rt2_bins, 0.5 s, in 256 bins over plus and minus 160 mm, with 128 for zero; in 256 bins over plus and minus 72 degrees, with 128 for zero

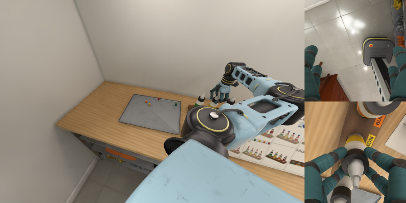R 37 -732 156, 0 0 -100, -72 69 0, 24, tips 20 -20 130, 19 21 131, -19 23 131, -19 -23 131. L 454 341 265, 0 0 -100, 0 -100 0, 112, tips 19 66 131, 19 -66 131, -19 -66 131, -19 66 131. Base. Head -54 44. Camera 99 -68 628, 42 -58 -70, -81 -58 0

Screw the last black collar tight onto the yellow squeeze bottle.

0 128 128 128 128 128 213 168 127 123 129 128 132 128 128 130 128 128 126 128 128 128 128 128 128 128 0 128 128 128 128 128 128 128 128 128 128 128 128 128 128 128 128 128
